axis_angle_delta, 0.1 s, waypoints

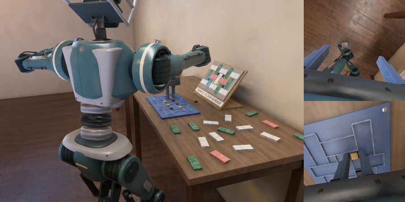R 530 -55 29, 0 0 -100, 71 -71 0, 23. L 293 411 151, 0 0 -100, 86 -50 0, 110. Base. Camera -614 -585 485, 81 47 -36, 49 -87 -3

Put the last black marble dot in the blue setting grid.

right position: 0.0 0.0 0.1; rotation: 0.18 -0.04 0.98 0.3
left position: 0.0 -0.1 0.0; rotation: 0.04 -0.67 -0.74 0.3
base: 0.1 0.0 0.1
